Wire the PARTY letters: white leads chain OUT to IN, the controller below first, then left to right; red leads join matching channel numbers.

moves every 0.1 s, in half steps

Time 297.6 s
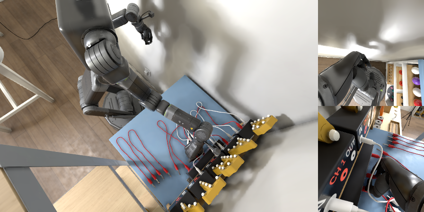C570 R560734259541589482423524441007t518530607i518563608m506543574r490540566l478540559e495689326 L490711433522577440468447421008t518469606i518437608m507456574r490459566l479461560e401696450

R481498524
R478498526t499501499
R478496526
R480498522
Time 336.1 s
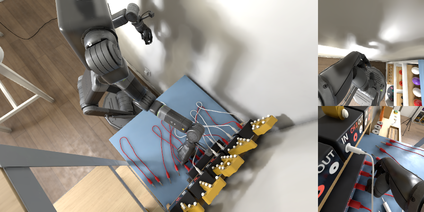C570 R550734255539590480424519438009t518530606i518565607m506543574r490540566l478539560e487693327 L490711433522577440468447421008t518469606i518437608m507456574r490459566l479461560e401696450

hold
Ri499503501
hold
R494492503i499503502
R489486505i499502502
R479476506499500501500
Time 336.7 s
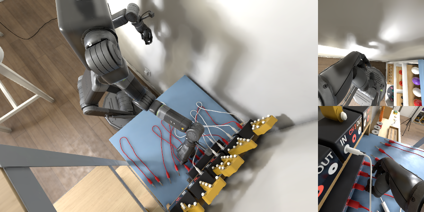C570 R549733256539590480424519438009t518530606i517566609m506543574r490540566l478539560e486693327 L490711433522577440468447421008t518469606i518437608m507456574r490459566l479461560e401696450

R469470502496500504500i500501500
R456472495491502508500i500500499
R444484487488506511500i500498499
R438498476485510514500i500497499
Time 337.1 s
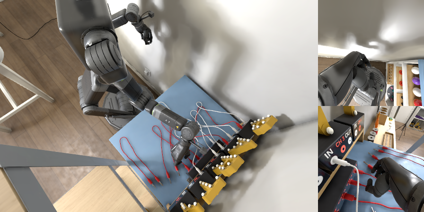C570 R538728253533591474422511439009t518530606i517566608m506543574r490540566l478539560e481695328 L490711433522577440468447421008t518469606i518437608m507456574r490459566l479461560e401696450

R440508469485516514500
R454512472488516511500
R471510481491512508500
R486504491
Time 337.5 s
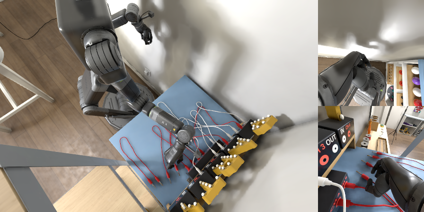C570 R529731248523590464416500446008t518530606i518564608m506543574r490540566l478539560e478696327 L490711433522577440468447421008t518469606i518437608m507456574r490459566l479461560e401696450

R496500498
hold
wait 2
R504506499t500499500i500501500
R507516493
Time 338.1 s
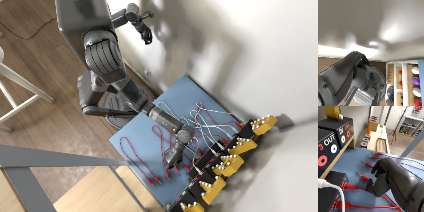C570 R529731247523590464416500446008t518530606i518564608m506543574r490540566l478539560e477696327 L490711433522577440468447421008t518469606i518437608m507456574r490459566l479461560e401696450

R510524490
R510526490
R509524495
R506518497
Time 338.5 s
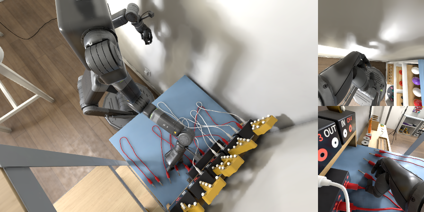C570 R531737245523590464416500446009t517529606i518565608m506543574r490540566l478539560e479696325 L490711433522577440468447421008t518469606i518437608m507456574r490459566l479461560e401696450

R504514502
R504512502
hold
R501504501
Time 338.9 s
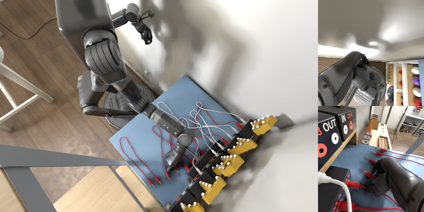C570 R531739245524590464416501446009t518529606i518565608m506543574r490540566l478539560e479696325 L490711433522577440468447421008t518469606i518437608m507456574r490459566l479461560e401696450

Rt498500500
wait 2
R496500501
R493498498
R489500497t498499501
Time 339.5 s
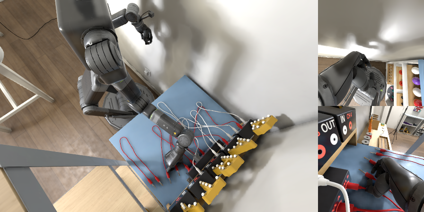C570 R530738244524590464416501446010t518529606i518565608m506543574r490540566l478539560e479696325 L490711433522577440468447421008t518469606i518437608m507456574r490459566l479461560e401696450

R492502497
R494502500e493500493
R497502500t499501500e496500493
Re499500496
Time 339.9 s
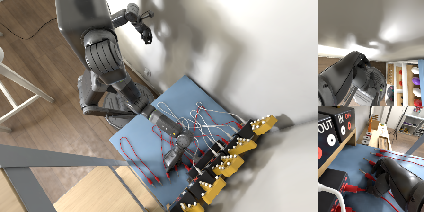C570 R529739244523590464416500446011t517528607i518565608m506543574r490540566l478539560e478696324 L490711433522577440468447421008t518469606i518437608m507456574r490459566l479461560e401696450

Rt499501499
R500500503t499502499
R500500503501502499500t500506499i501495500
R501502504504504493500
